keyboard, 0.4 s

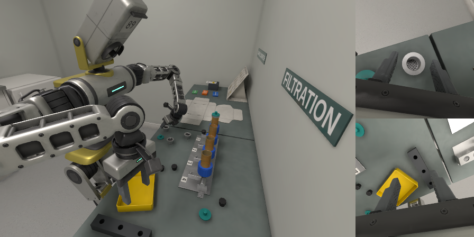R -98 350 287, 0 100 0, -54 0 -84, 55. L -68 545 949, -44 77 47, 74 1 67, 60. Base. Camera 594, 1 46 89, 100 -1 0

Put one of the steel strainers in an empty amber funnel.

L> f15
